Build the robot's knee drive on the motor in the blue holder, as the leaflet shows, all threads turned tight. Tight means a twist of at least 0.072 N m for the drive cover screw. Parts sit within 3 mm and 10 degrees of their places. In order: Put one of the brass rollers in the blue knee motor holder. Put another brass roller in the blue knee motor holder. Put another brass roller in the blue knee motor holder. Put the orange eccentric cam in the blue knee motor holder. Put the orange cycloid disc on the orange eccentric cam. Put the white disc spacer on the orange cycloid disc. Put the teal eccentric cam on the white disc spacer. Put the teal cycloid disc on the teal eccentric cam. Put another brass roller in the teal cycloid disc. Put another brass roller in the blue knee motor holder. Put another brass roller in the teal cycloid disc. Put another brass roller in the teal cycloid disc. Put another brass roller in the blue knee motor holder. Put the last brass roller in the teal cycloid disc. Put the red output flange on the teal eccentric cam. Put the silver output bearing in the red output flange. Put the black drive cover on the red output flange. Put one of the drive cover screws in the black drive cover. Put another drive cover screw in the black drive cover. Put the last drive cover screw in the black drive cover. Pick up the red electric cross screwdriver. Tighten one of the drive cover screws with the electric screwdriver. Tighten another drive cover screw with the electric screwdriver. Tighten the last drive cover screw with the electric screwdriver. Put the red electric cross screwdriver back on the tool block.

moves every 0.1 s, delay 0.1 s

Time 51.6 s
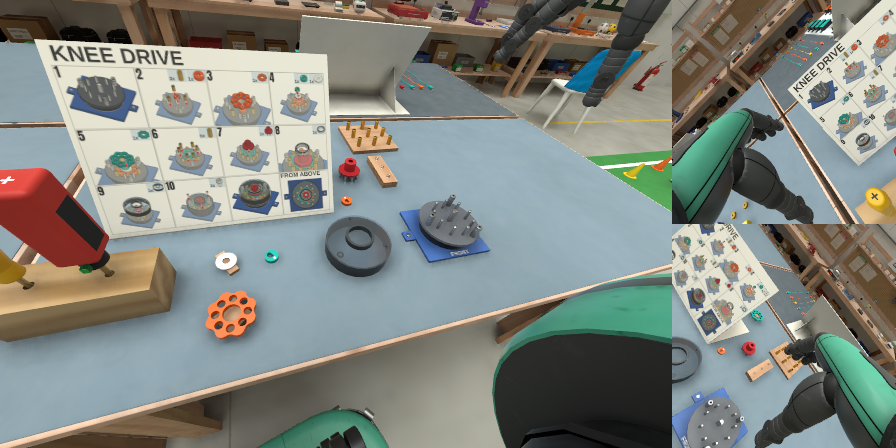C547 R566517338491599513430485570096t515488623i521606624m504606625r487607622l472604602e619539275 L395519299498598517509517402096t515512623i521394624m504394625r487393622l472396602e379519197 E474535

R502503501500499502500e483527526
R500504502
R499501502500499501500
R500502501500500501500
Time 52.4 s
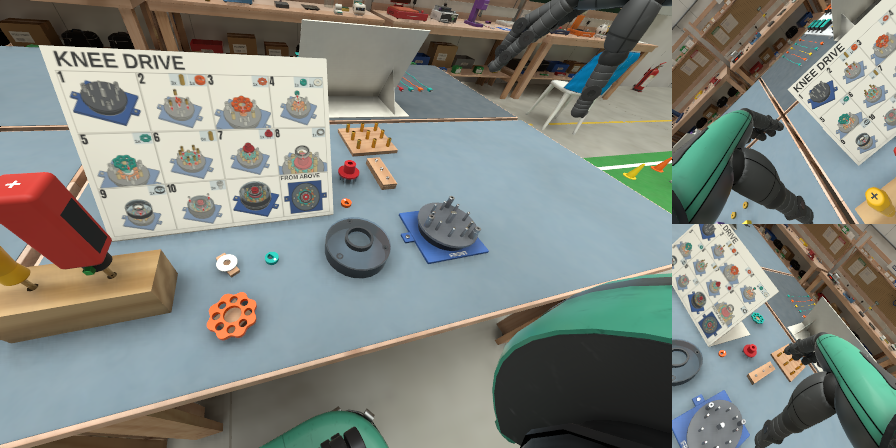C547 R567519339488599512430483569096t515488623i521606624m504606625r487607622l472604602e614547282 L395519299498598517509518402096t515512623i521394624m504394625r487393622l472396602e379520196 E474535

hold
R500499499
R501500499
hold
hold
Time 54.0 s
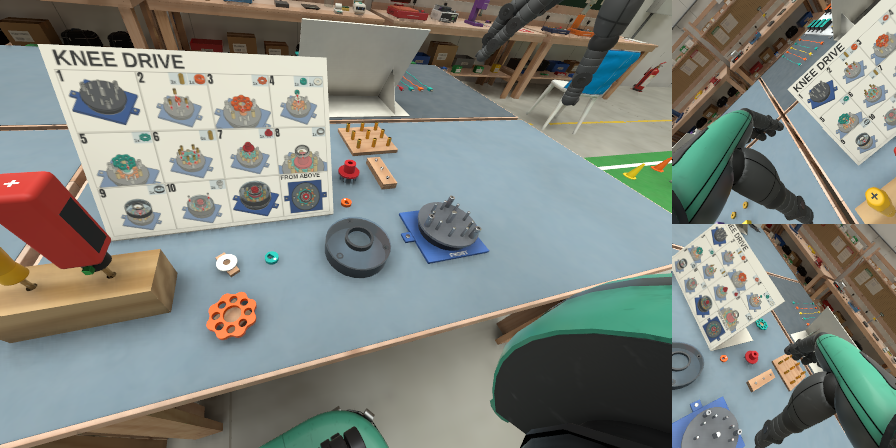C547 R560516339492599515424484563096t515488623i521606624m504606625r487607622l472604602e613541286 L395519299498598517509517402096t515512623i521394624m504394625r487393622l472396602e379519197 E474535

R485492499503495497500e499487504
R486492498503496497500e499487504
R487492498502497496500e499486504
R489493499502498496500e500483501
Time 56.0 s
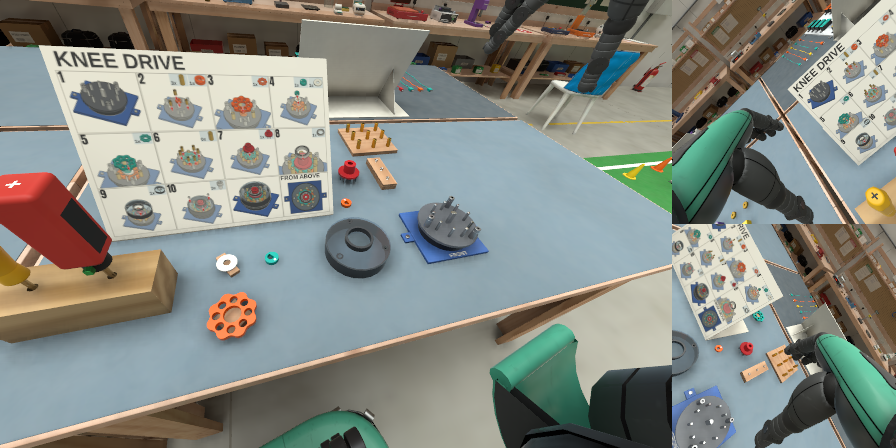C547 R564514339499599517426488567096t515488623i521606624m504606625r487607622l472604602e621529271 L395519299498598517509517402096t515512623i521394624m504394625r487393622l472396602e379520197 E474535

R508508500498501505500e502509494
R506507500498501504500e502509495
R504507501499501504500e501508496
R503505501499501503500e501507498
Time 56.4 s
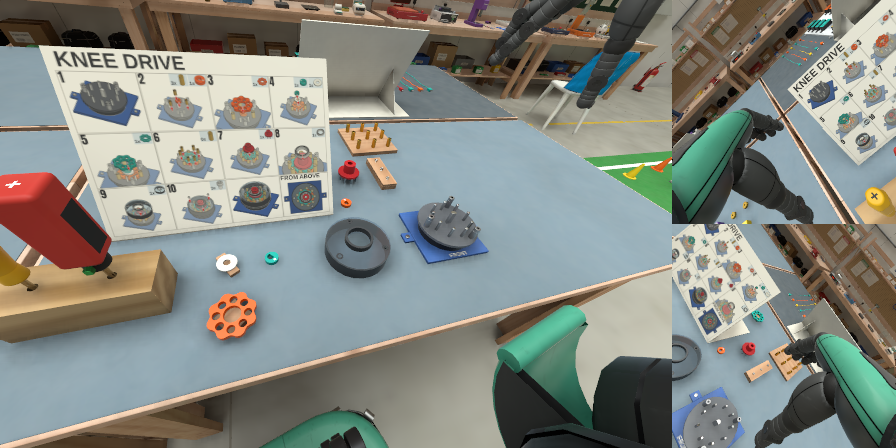C547 R566518339491599514429484568096t515488623i521606624m504606625r487607622l472604602e622533268 L395519299498598517509518402096t515512623i521394624m504394625r487393622l472396602e379520196 E474535

R503504500499500502500e500505500
R502502500499500502500e501505498
R501502500
hold
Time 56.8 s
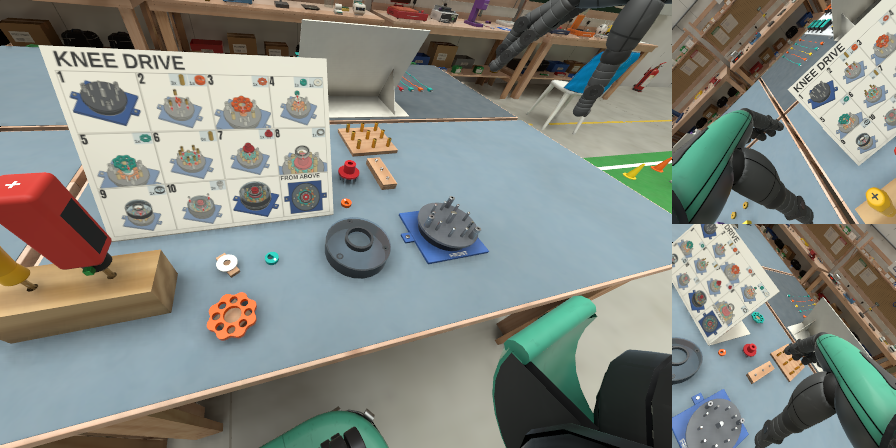C547 R567519339488599512430483569096t515488623i521606624m504606625r487607622l472604602e622535268 L395519299498598517509518402096t515512623i521394624m504394625r487393622l472396602e379520197 E474535

hold
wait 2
R499499499
hold
R499499500
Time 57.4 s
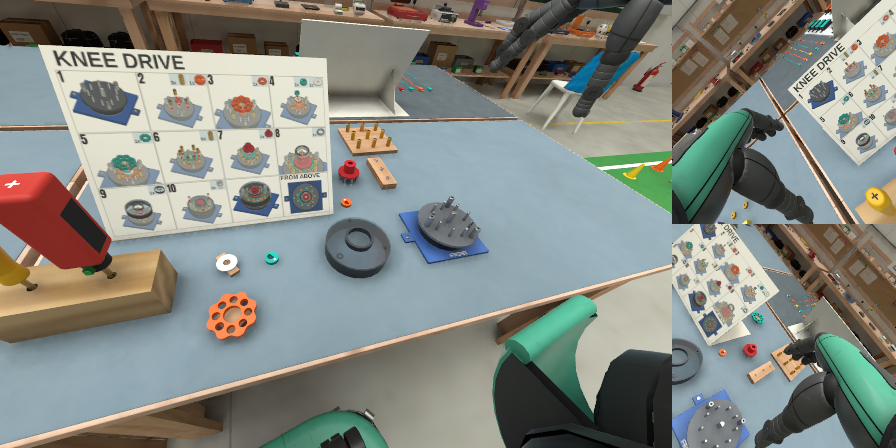C547 R567519339488599512430483569096t515488623i521606624m504606625r487607622l472604602e622535268 L395519299498598517509518402096t515512623i521394624m504394625r487393622l472396602e379520196 E474535

hold
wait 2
Rm500499500
Ri498500500m500485500r500492501l500499501
Ri496500500m500453485r500462496l502480507
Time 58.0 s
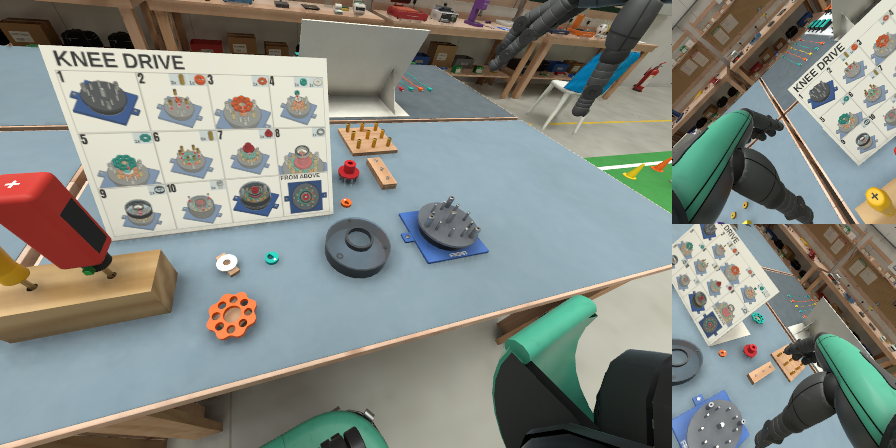C547 R567519339488599512430483569096t515488623i520606624m504597625r487602622l472603603e622534268 L395519299498598517509518402096t515512623i521394624m504394625r487393622l472396602e379520196 E474535

Ri495500500m501445465r502437471l505448498
Rm502458453r502446450l507437471
Ri498500500m502482464r502473451l505458452
Rr501495473l502486464
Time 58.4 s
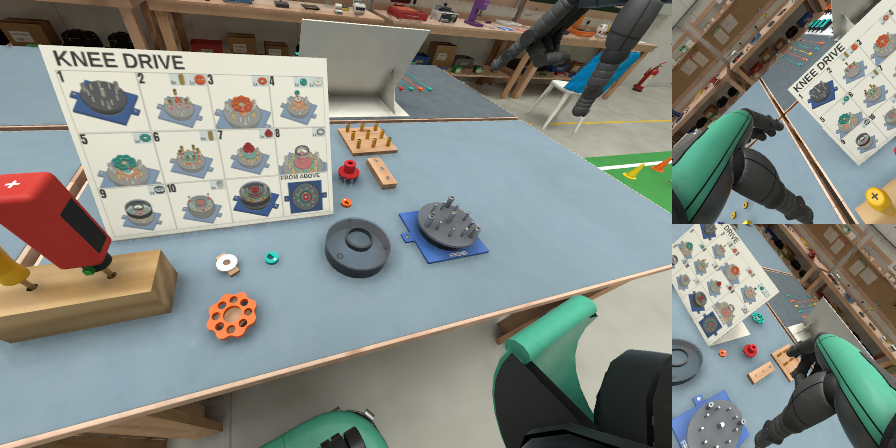C547 R567519339488599512430483569072t515488623i516604624m506545580r489540576l479538578e622535268 L395519299498598517509518402096t515512623i521394624m504394625r487393622l472396602e379520197 E474535

Rl500500482
Rr500501497l500501495
R500499500r500500498 L500498500
R500498499r500500499l501501499e498505504 L500498499e499504504
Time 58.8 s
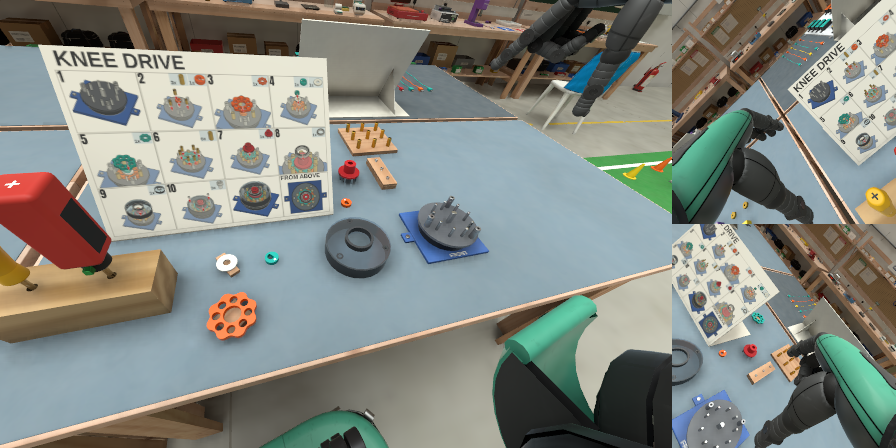C547 R567519339488599512430483569072t515488623i516605624m506543575r490540567l478539561e622534268 L395519299498598517509518402096t515512623i521394624m504394625r487393622l472396602e379520197 E474535

R500499499l501500499e497509509 Le499509506
Re496512511 L500501500e498512508
R500500501e496510510 L500500501e498509508
Re498506506 Le499506505
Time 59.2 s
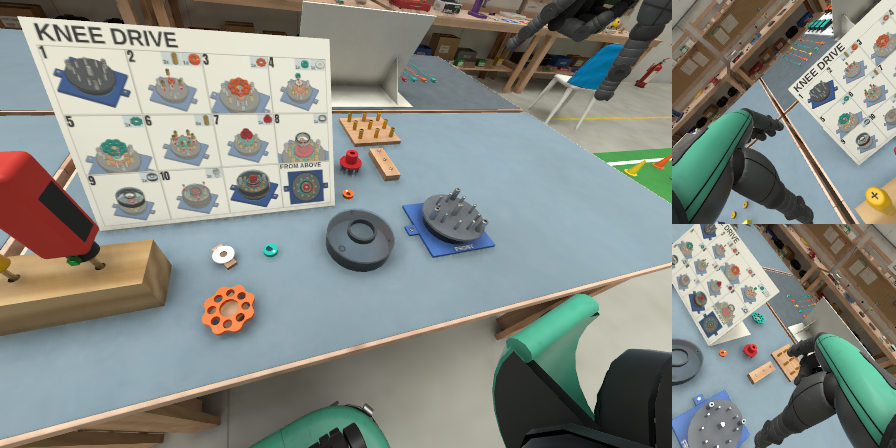C549 R568513336488599512430483569072t515488623i516606624m506543575r490540566l479539560e622532269 L396513297498598517509517402096t515512623i521394624m504394625r487393622l472396602e380517197 E474535

hold
hold
hold
hold
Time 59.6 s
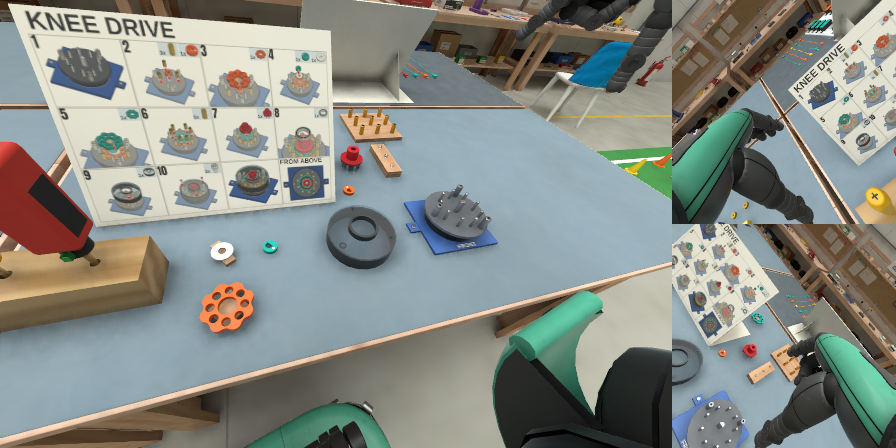C549 R569512336488599512430483569072t515488623i516606624m506543575r490540566l479539560e622532270 L396512296498598518509518402096t515512623i521394624m504394625r487393622l472396602e380517198 E474535

hold
B502498498
B508493492
B517486483
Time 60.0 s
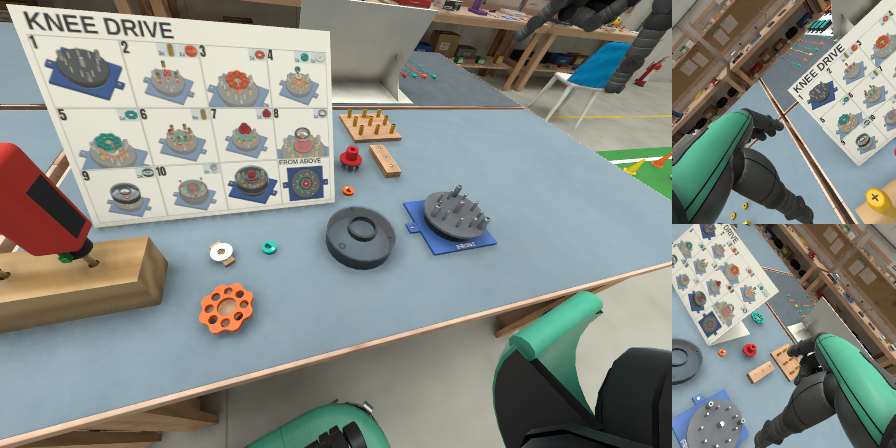C548 R569512336489599513430483569072t515488623i516606624m506543575r490540566l479539560e622532271 L396512296498598518509518402096t515512623i521394624m504394625r487393622l472396602e380518198 E474535

B525480475
R501503506 B530475470
B533472467
B533472467
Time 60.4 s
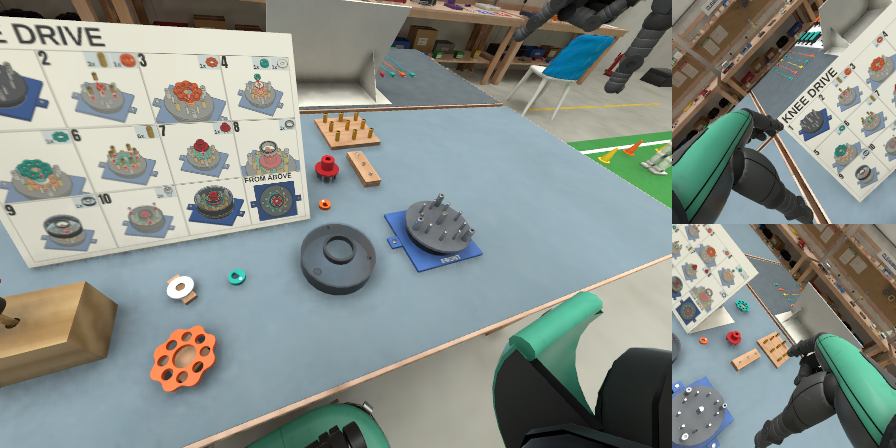C549 R568512336489599512430483569072t515488623i516606624m506543575r490540566l479539560e622532269 L396513296498598517509517402096t515512623i521394624m504394625r487393622l472396602e380517197 E474535

B530474470
B525479475
B518485482
B509492490
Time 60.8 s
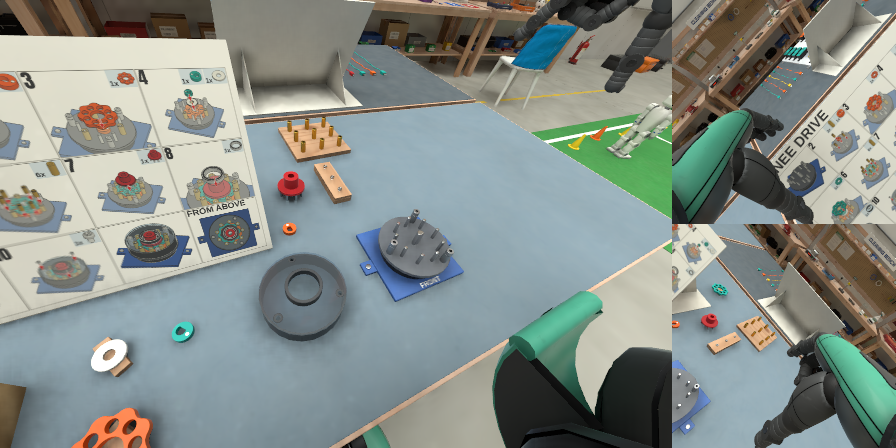C549 R568513336488599512430483569072t515488623i516606624m506543575r490540566l479539560e621532269 L396512296498599517509517402096t515512623i521394624m504394625r487393622l472396602e379517197 E474535

hold
R499497495501500500500
hold
hold
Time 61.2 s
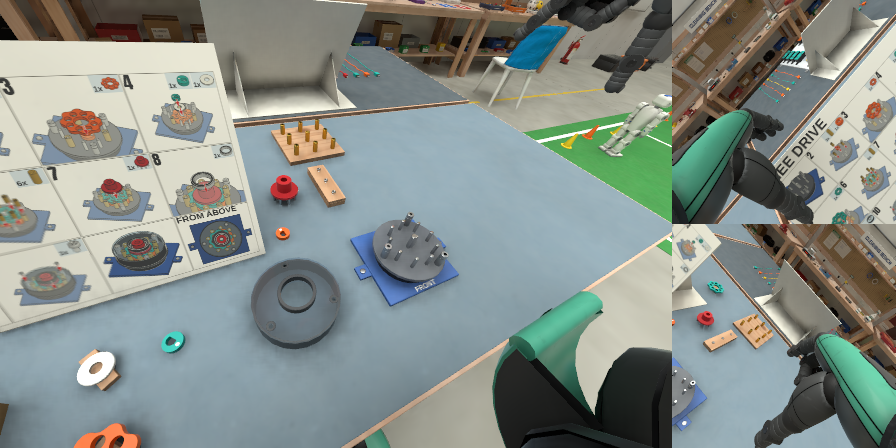C548 R568512336488598513430483569072t515488623i516606624m506543575r490540566l479539560e622532270 L396512296498598518509518402096t515512623i521394624m504394625r487393622l472396602e380518198 E474535

L501501502
hold
R500499499
hold
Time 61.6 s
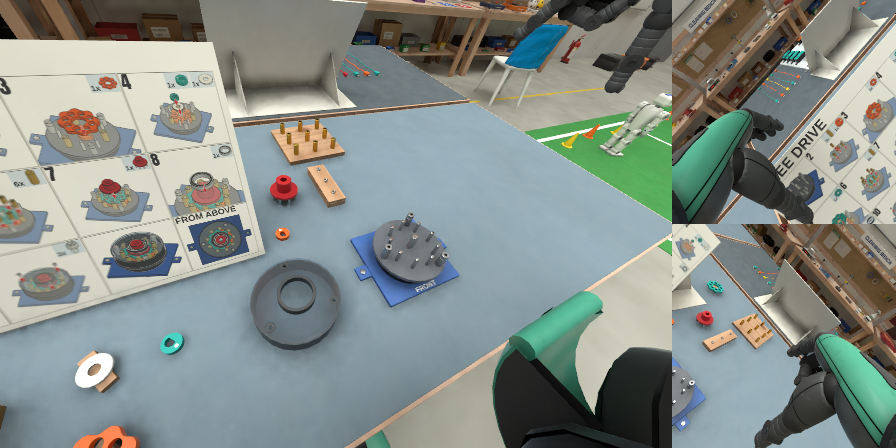C549 R568512336488598513430483569072t515488623i516606624m506543575r490540566l479539560e622532270 L396512296498598517509518402096t515512623i521394624m504394625r487393622l472396602e380518198 E474535

hold
R494505505t500501500i500499500
R486511511499499499500t500506502i500494502
R476519518499498499500t500511501i500489501
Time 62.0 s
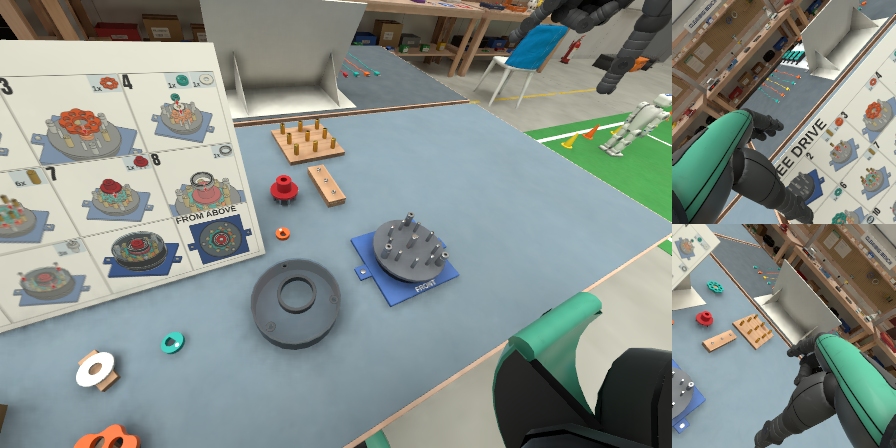C549 R565514338489599512429484569069t515489623i516604624m506543575r490540566l479539560e621532270 L396512296498598517509518402096t515512623i521394624m504394625r487393622l472396602e380518198 E474535

R468526524499497499500t500515501i500485501
R463530529498497498500i500488500
R460532531498497498500t500510500i500490500
R459533532499497498500t500512500i500488500
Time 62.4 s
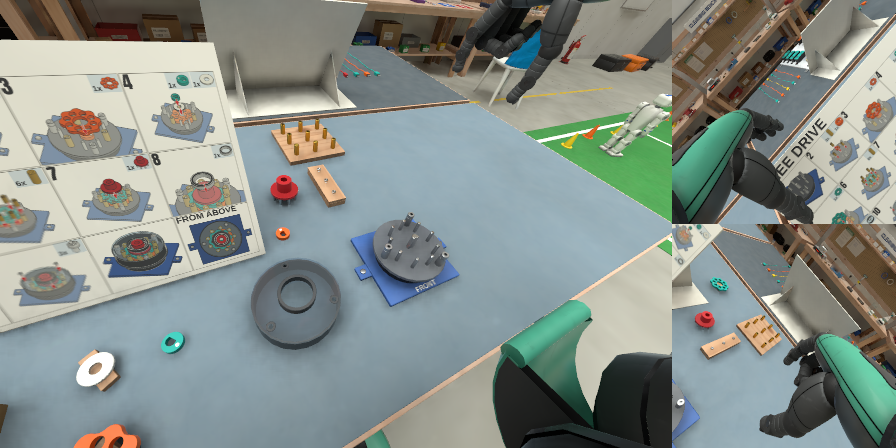C549 R550527350491599508426488566045t515505625i516587626m506543575r490540566l479539560e618528278 L396512296498598517509518402096t515512623i521394624m504394625r487393622l472396602e380517197 E474535

R459533531499497498500t500513500i500488500
R459533531499497499500t500510500i500489500
R459534532499497499500t500509500i500488500
R459534532499497498500t500509500i500490500
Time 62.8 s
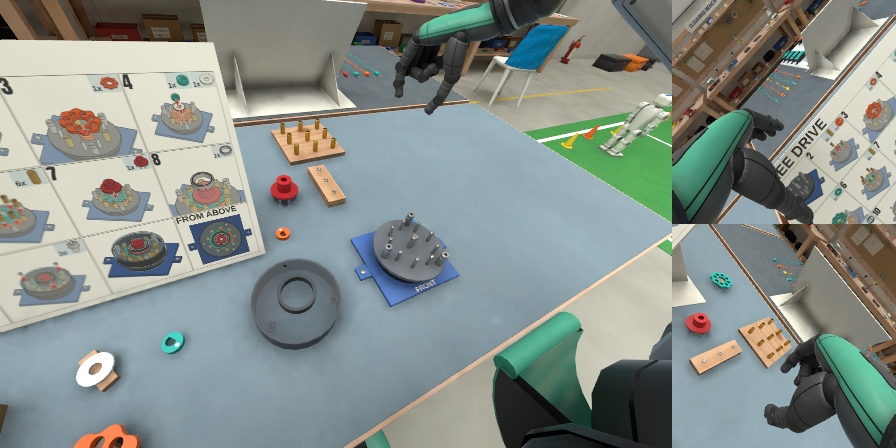C549 R533542363494600505422492562025t515518625i516572626m506543575r490540566l479539560e610526291 L396512296498598517509518402096t515512623i521394624m504394625r487393622l472396602e380517197 E474535

R459533532499497498500t500509500i500494500e472494532
R458533531499497498500t500503499i500494499m500500499
R459532531500497499500t501515496i502482495m500500497r500501498l500501498
R459534531499497499500t500503500i500499500m500500499r500501500l500501500
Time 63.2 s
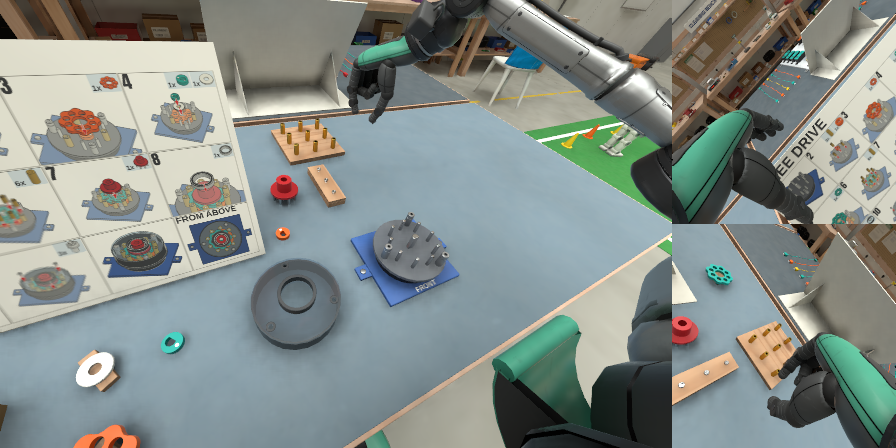C549 R515556376497600502419496558009t515528624i516561624m506543574r490540566l479539559e596524305 L396512296498598517509518402096t515512623i521394624m504394625r487393622l472396602e380517197 E474535

R459533531499497498500t501509498i501493498m500500499r500500499l500500499
R461530529500497498500t499496501i498509502m500500502r500500501l500500501
R467527525500498499500
R479522517500499499500t499495502
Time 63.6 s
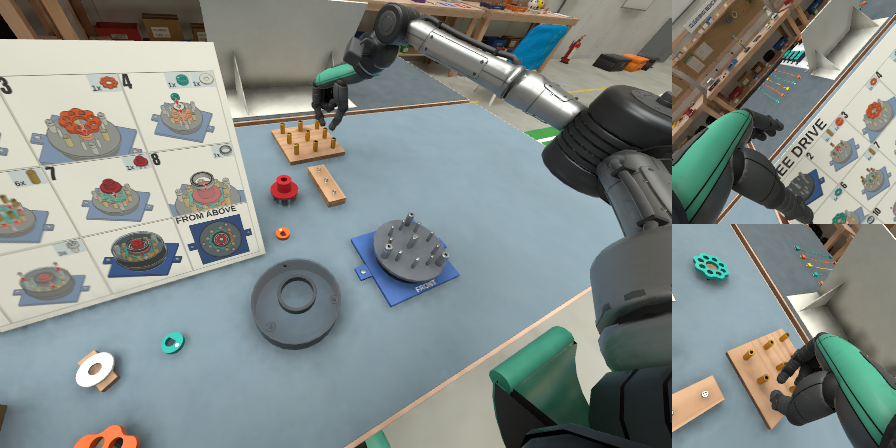C549 R498571389500600499416500554008t515530624i515563625m506543574r490540566l478539560e577527316 L396512296498598517509518402096t515512623i521394624m504394625r487393622l472396602e380517197 E474535

R490516508
R497508503
hold
hold
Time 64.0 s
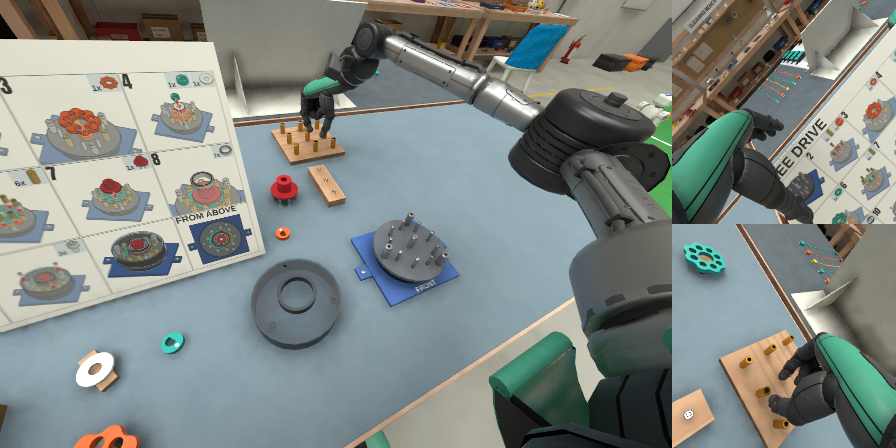C549 R496574391500600499416501554011t515528625i515564625m506544575r490540566l478539560e573529317 L396512296498598517509518402096t515512623i521394624m504394625r487393622l472396602e380517197 E474535

hold
R500500497
R501500494
R501505494e506498498
R500510497
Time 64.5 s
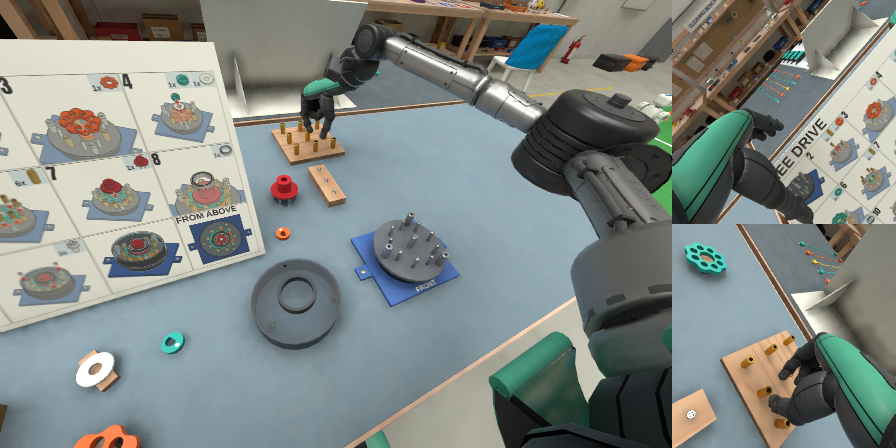C549 R496575389500600500416500555011t515528625i515564625m506544575r490540566l478539560e575529317 L396512296498598517509518402096t515512623i521394624m504394625r487393622l472396602e380518197 E474535

R500512500
R500512501
R500507500
hold
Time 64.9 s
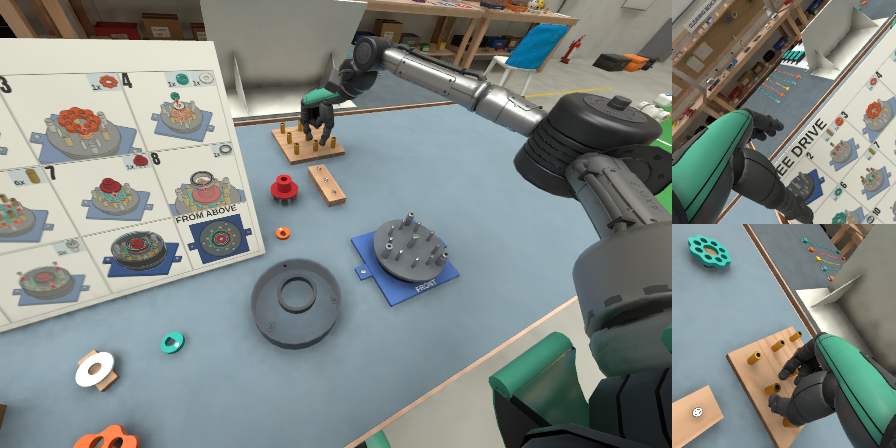C549 R496580389500600499416501554011t515528625i515564625m506544575r490540566l478539560e575530316 L396512296498598517509518402096t515512623i521394624m504394625r487393622l472396602e380517197 E474535

R500499499501500500500
Rt500505499i500498500
Rt500507499i500496500
Rt500506500
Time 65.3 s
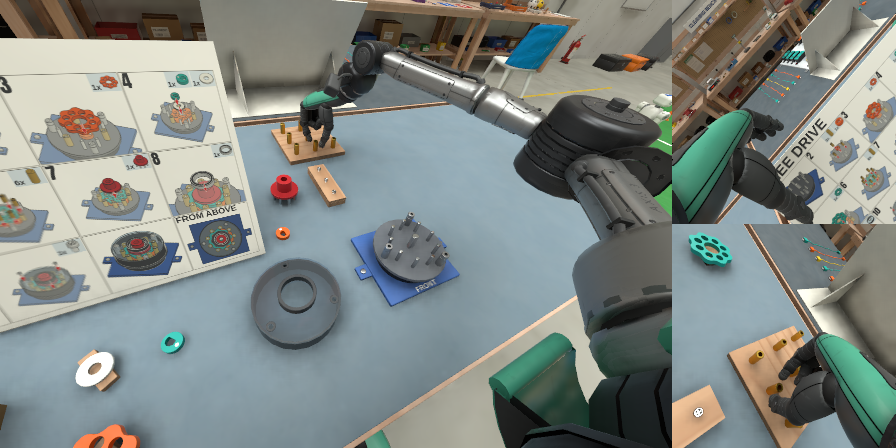C549 R496580389500600500416500554008t515530624i515563625m506544575r490540566l478539560e575530316 L396512296498598517509518402096t515512623i521394624m504394625r487393622l472396602e380517198 E474535

Rt500504500i500496500
Rt500503500i500496500
Rt500504500i500496500
Rt500501500i500499500
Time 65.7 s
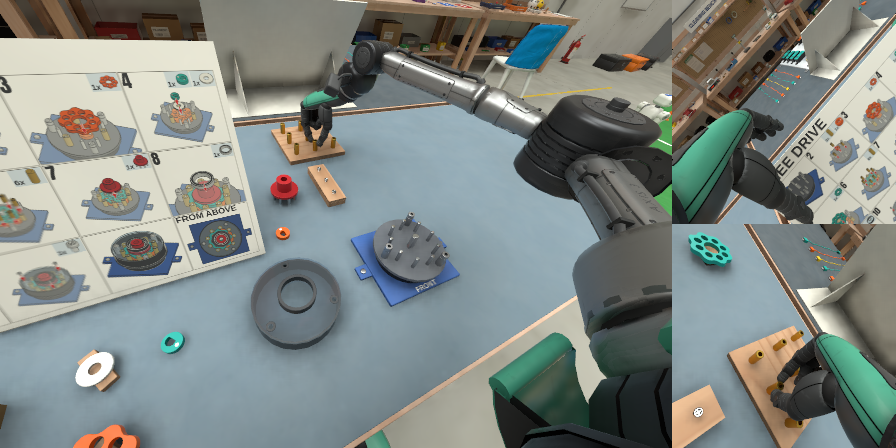C549 R496580389500600500416500554001t515535624i516559626m506543575r490540566l478539560e575530316 L396512296498598517509518402096t515512623i521394624m504394625r487393622l472396602e380517197 E474535

Rt501505498i501496498m500500499r500500499l501500499
Rt501508497i501493497m500500497r500500497l501500497
hold
Ri501493498m500500497r500500497
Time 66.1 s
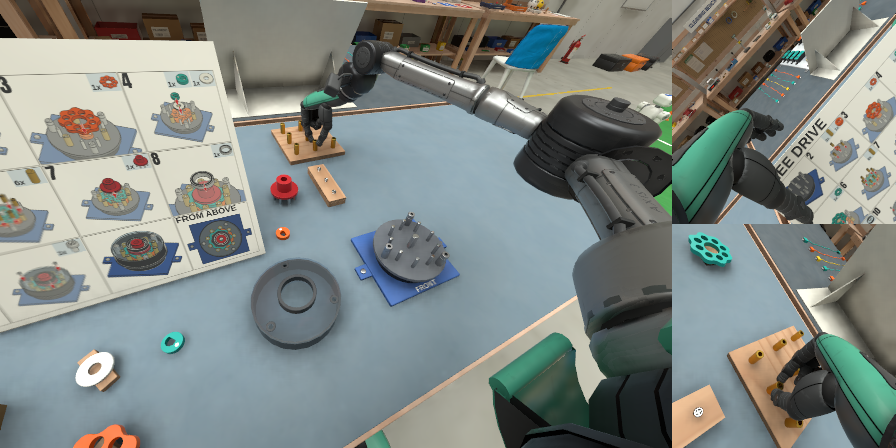C549 R496580389500600500416500554000t515536624i516558625m506544572r490540563l479540557e575530316 L396512296498598517509518402096t515512623i521394624m504394625r487393622l472396602e380517197 E474535

Rm500500497r500500497l500500498
Rm500500497l500500498
R500498500m500500497r500500497l500500498
R500489500m500500497r500500497l501501498
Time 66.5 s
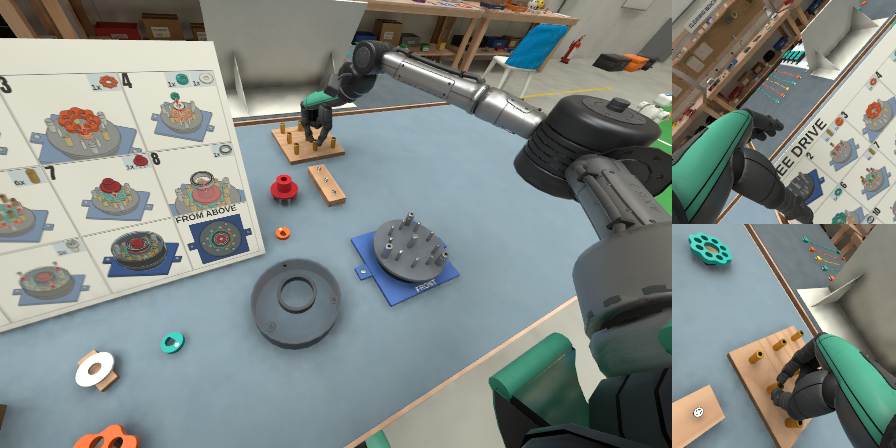C549 R496579389500600500416500554000t515536624i516558625m507544569r490540561l479540555e575530316 L396512296498598517509518402096t515512623i521394624m504394625r487393622l472396602e380517197 E474535

R502480497500498500500
R512482484500493500500m500500497r500501498l500501498
R524488470500487500500
R533491459500483500500e542499480
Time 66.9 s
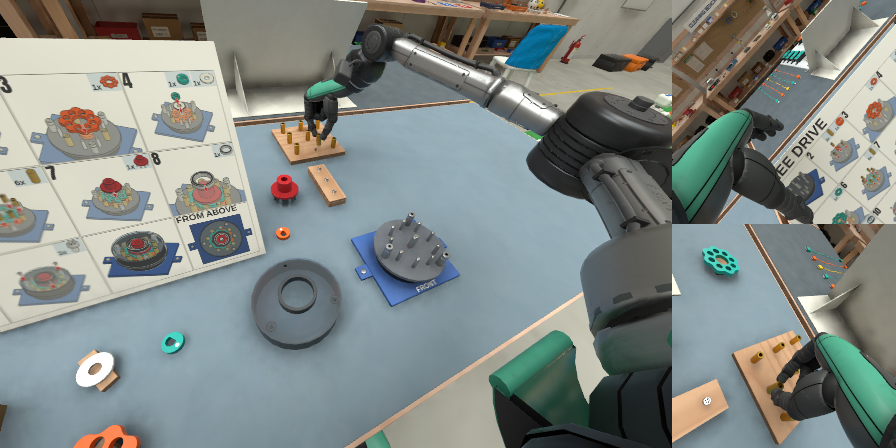C549 R502573382500600501411500546000t515536624i516558625m507544566r490541558l479541553e583529314 L396512296498598517509518402096t515512623i521394624m504394625r487393622l472396602e380517197 E474535

R536491453499481500500m500501498r500501499l500501499e544498475
R537491451499480500500e540500473
R537491451499479500500
R538491451499479500500r499501499
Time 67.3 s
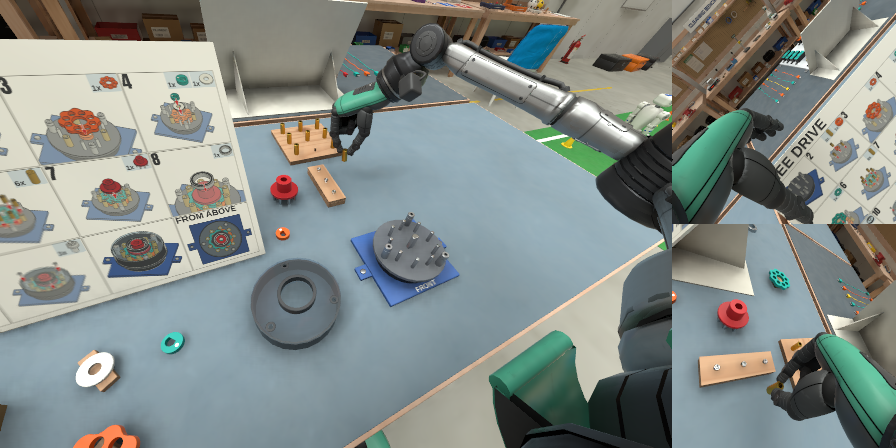C548 R519569360500600502401500515000t515536624i516558625m507545564r490542557l478542552e600530302 L396513297498598518509518402096t515512623i521394624m504394625r487393622l472396602e380518197 E474535

R538492451498479500500
R537491452498479500500
R537491452499480499500
R537491451499480499500
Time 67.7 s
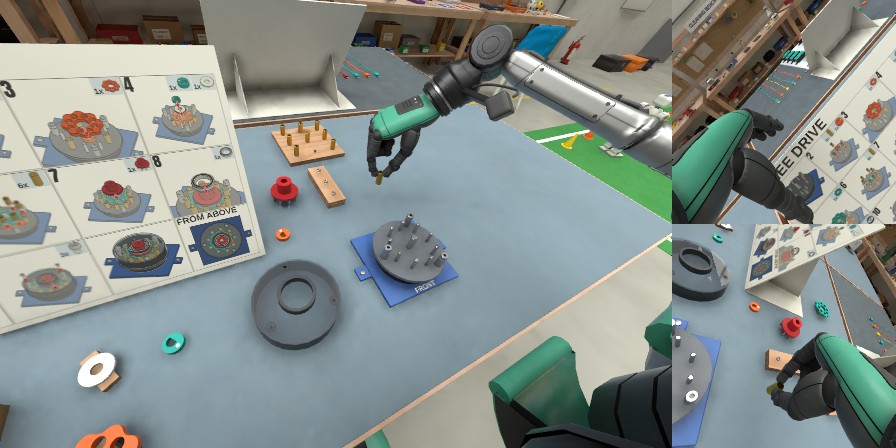C549 R535565339500600502401500485000t515536624i516558625m507545564r490542557l478542552e613529287 L396513297498598517509517402096t515512623i521394624m504394625r487393622l472396602e380518197 E474535

R537491451498479500500e521501465
R534492455498481500500e517504468
R529494462499484499500
R519500475499489499500
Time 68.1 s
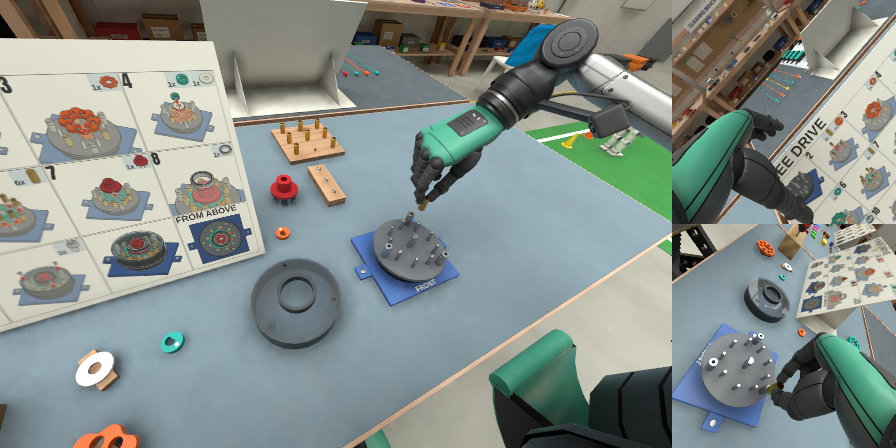C549 R548562321500600502408500461000t515536624i516558625m507545564r490542557l478542552e621530272 L396512296498598517509518402096t515512623i521394624m504394625r487393622l472396602e380517197 E474535

R510506487498494500500
R504505495498497500500
R501502499
hold
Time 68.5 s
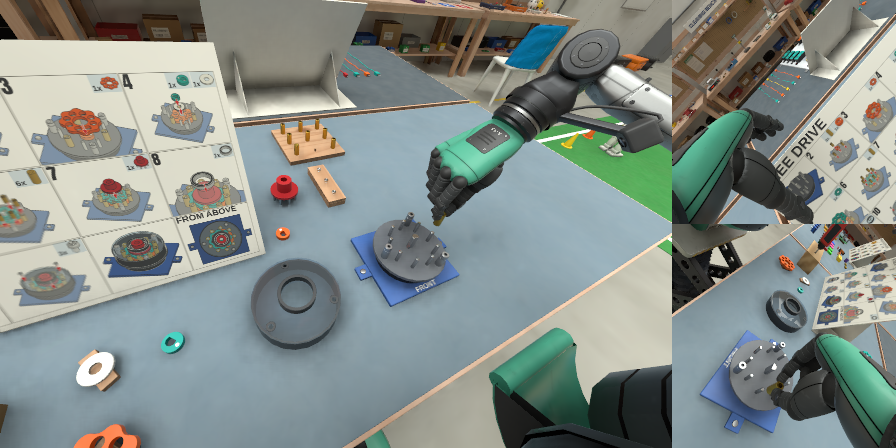C549 R550564319500600500410500457000t515536624i516558625m507545564r490542557l478542552e622530269 L396512296498598517509517402096t515512623i521394624m504394625r487393622l472396602e380517197 E474535

hold
R501505498499500503500
R502510496497500507500
R502508497
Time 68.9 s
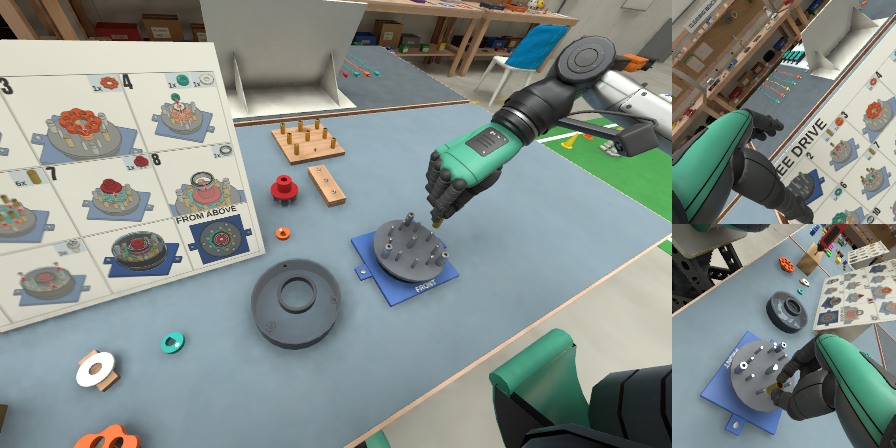C549 R550566318495600498410495457000t515536624i516558625m507545564r490542557l478542552e622530268 L396512296498598517509518402096t515512623i521394624m504394625r487393622l472396602e380517197 E474535

R501503499
R500501500
R500502500
R500505500
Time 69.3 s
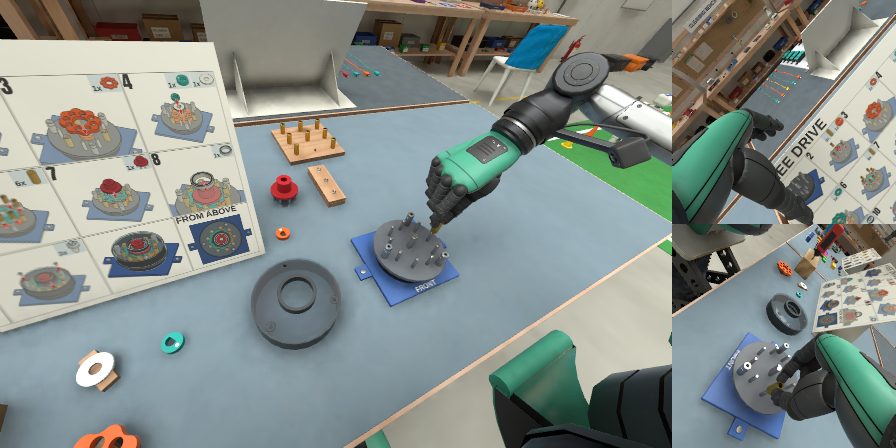C549 R550567318494600497410493457000t515536624i516558625m507545564r490542557l478542552e622530267 L396512296498598517509518402096t515512623i521394624m504394625r487393622l472396602e380517197 E474535

R500507500
hold
hold
R500500499
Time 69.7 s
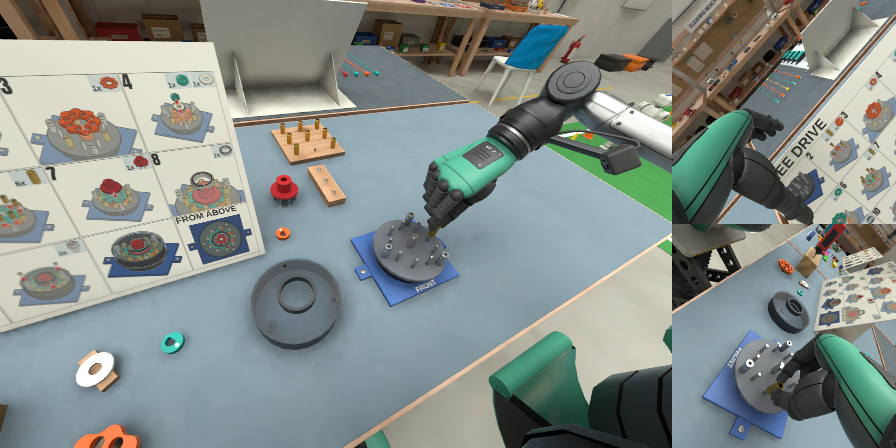C549 R550569318494600497410493457000t515536624i516558625m507545564r490542557l478542552e622530267 L396512296498598517509518402096t515512623i521394624m504394625r487393622l472396602e380517197 E474535

hold
R501500500500500501500
hold
R500501500
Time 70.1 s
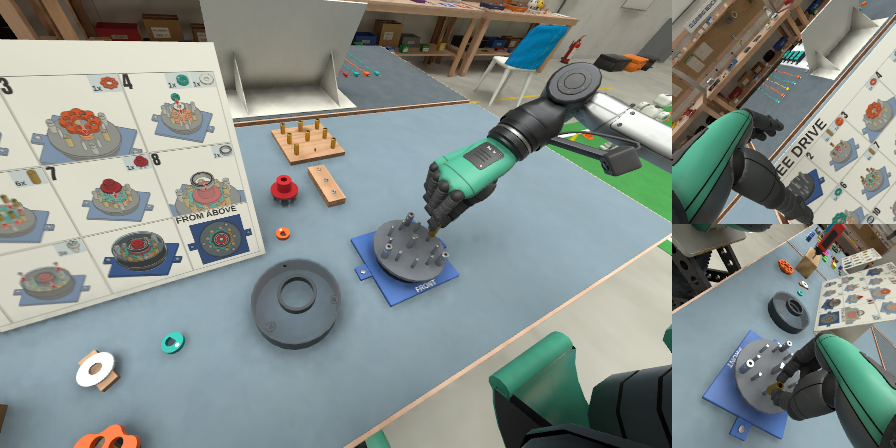C549 R550569318493600497410492457000t515536624i516558625m507545564r490542557l478542552e623530267 L396512296498598517509518402096t515512623i521394624m504394625r487393622l472396602e380517197 E474535

R500505500
R500508500
R500509500
R500509500t502505499i501495499
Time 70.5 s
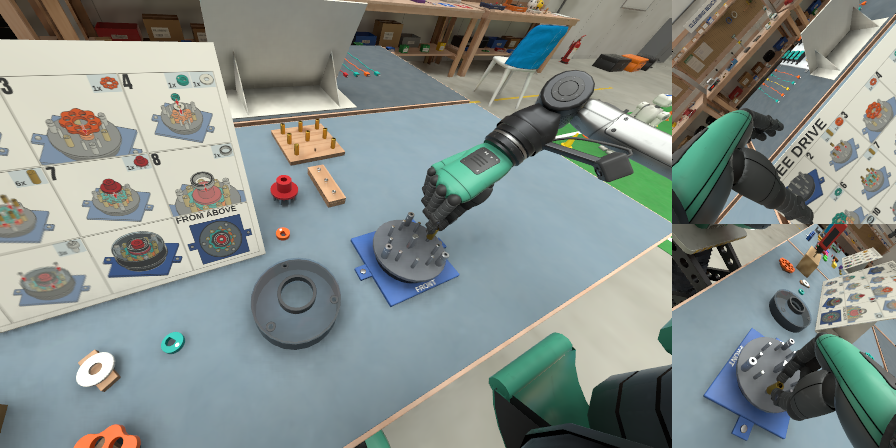C549 R550573318493600497410492457000t515536624i516558625m507545564r490542557l478542552e623530266 L396512296498598517509518402096t515512623i521394624m504394625r487393622l472396602e380517197 E474535

R500505499t500502500i500498500
R500501499t500499500i500501500
Rt500499500
Rt500498499i500502499
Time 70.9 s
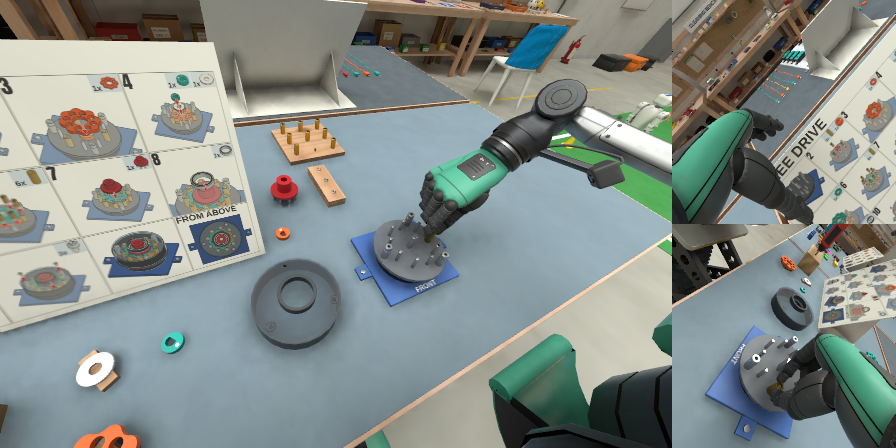C549 R550574318493600497410492457003t515535624i516560625m507545564r490542557l478542552e623530266 L396512296498598517509518402096t515512623i521394624m504394625r487393622l472396602e380517197 E474535

Rt500498500i500502500
hold
Rt500498500m500500502r500499502l500499501
Rt500498500i499501500m500498504r500499504l500498504
Rm500499503l501498505
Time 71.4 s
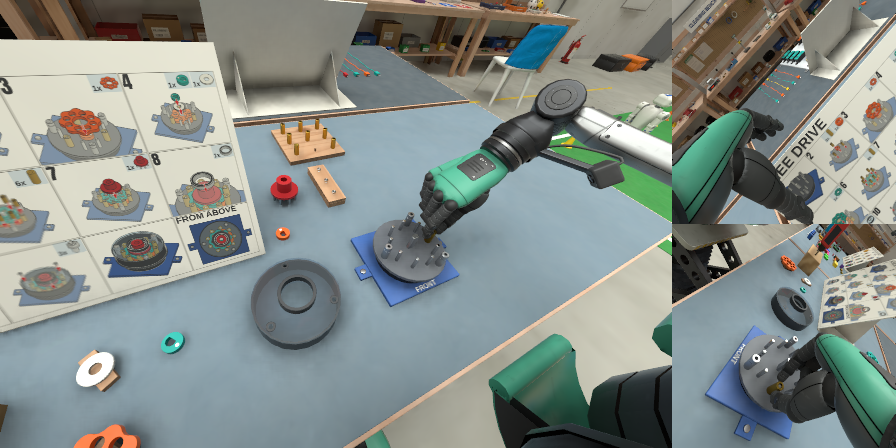C549 R550574318493600497410492457006t515532624i516561625m507545565r490542558l478541552e623530266 L396512296498598517509518402096t515512623i521394624m504394625r487393622l472396602e380517197 E474535

Rm500498505r501497504l501499504
Rm500498504r501498504l500500503
Rm500498504l500500502
R500498500m500500502r500500502l500500502
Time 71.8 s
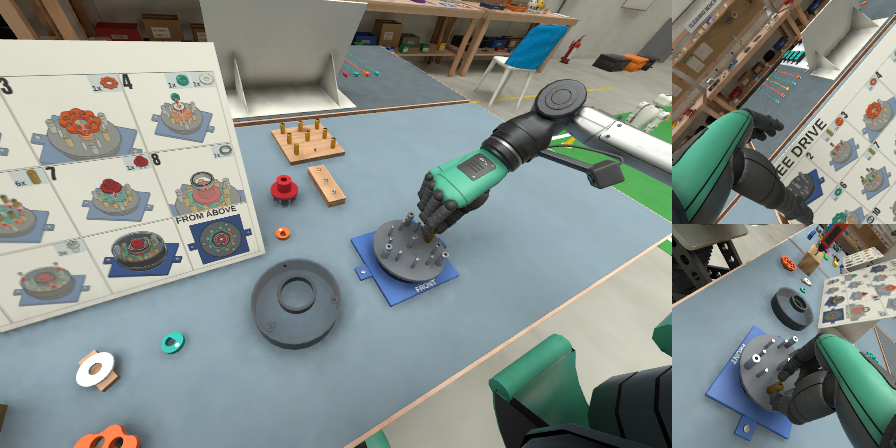C549 R550574318493600497410492457005t515531624i515562625m507541571r491539564l478540558e623530266 L396512296498598517509518402096t515512623i521394624m504394625r487393622l472396602e380517197 E474535

R500491500m500501502r499501502l501499502
R498484503500501500500t501497500i500503500
R490485517500507500500m499501502
R481490533500514499500t500497500
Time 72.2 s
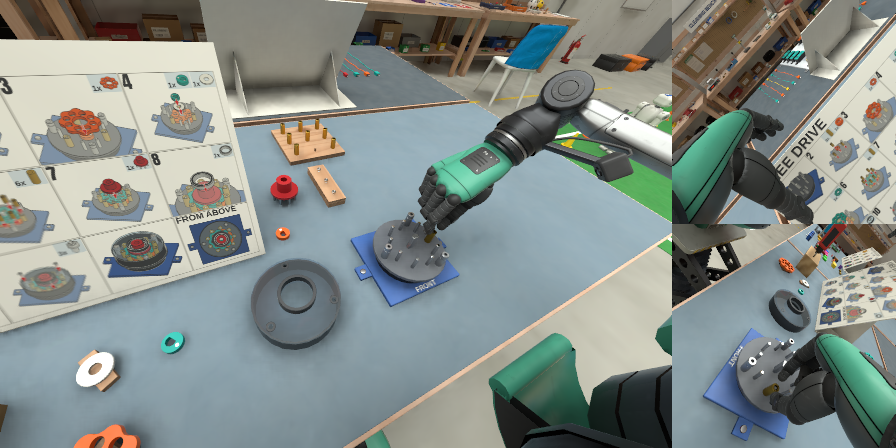C549 R548569321493600498408492461009t515529624i515564625m507543573r490540565l479539560e622530269 L396512296498598518509518402096t515512623i521394624m504394625r487393622l472396602e380518198 E474535

R475495545500519499500t500499500r500500501
R471497551501521499500m500501501
R470498552501522499500
R470499552501523498500
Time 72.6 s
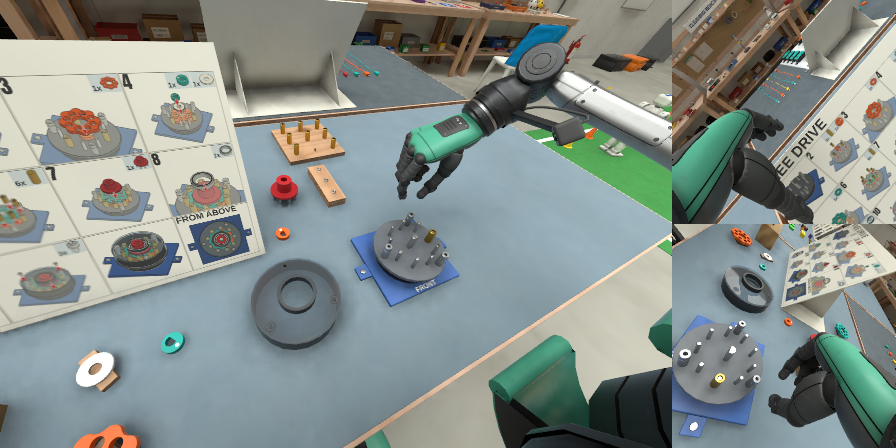C549 R537567342494600499401494490011t515528624i515565625m506543574r490540566l479539560e615529284 L396512296498598517509518402096t515512623i521394624m504394625r487393622l472396602e380517197 E474535

R470499553501523498500
R469499553501522499500e473496535
R470500553501522499500
R470499553501523498500
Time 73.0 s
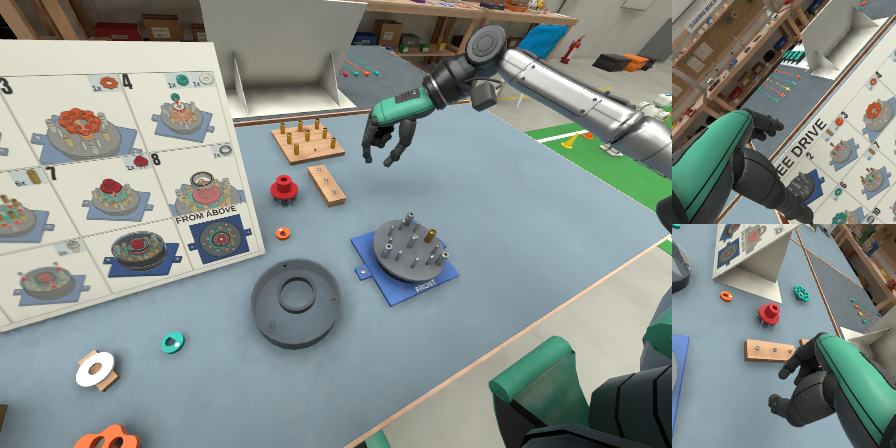C549 R526567362497600500402497518011t515528624i515566625m506544574r490540566l479539560e603528299 L396512296498598517509518402096t515512623i521394624m504394625r487393622l472396602e380517197 E474535

R470502553501523498500
R470504552501522499500
R473507547501520499500
R477510541501517499500
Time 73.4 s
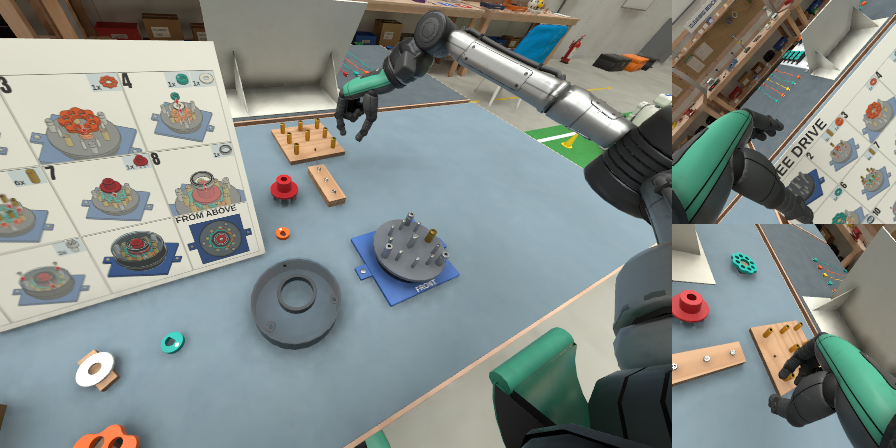C549 R513568384499600499413499549011t515528624i515566625m506544574r490540566l479539560e586528312 L397512296498598517509518402096t515512623i521394624m504394625r487393622l472396602e380517197 E474535

R485513527501512499500e475498511
R493513513501506499500
R499507505
R500503501501501500500
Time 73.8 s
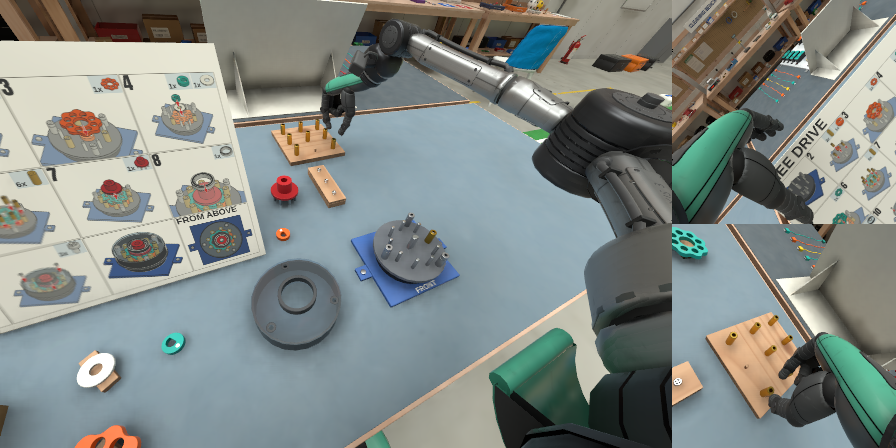C549 R507574394500600499421500561011t515528624i515566625m506544574r490540566l479539560e578528315 L396513297498598517509518402096t515512623i521394624m504394625r487393622l472396602e380518197 E474535

R500501500
hold
hold
hold
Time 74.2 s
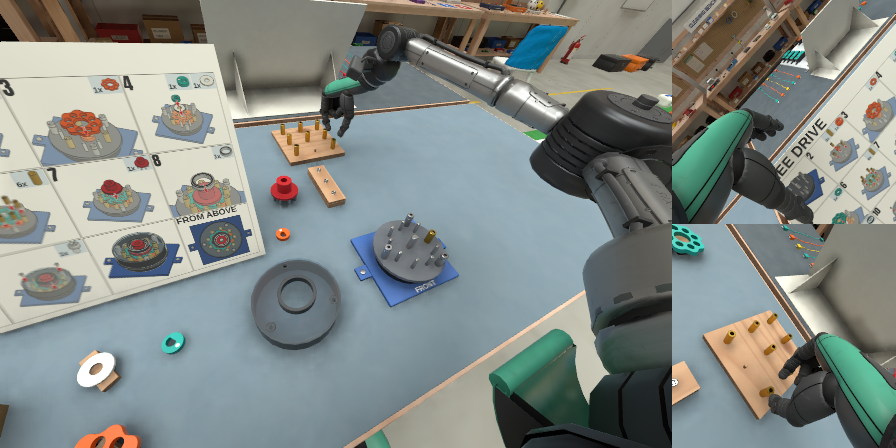C549 R507574394500600500421500561011t515528624i515566625m506544574r490540566l479539560e579528315 L396513297498598517509518402096t515512623i521394624m504394625r487393622l472396602e380518197 E474535

R501502500
R501507500
R500513500
R500516500
R500511500
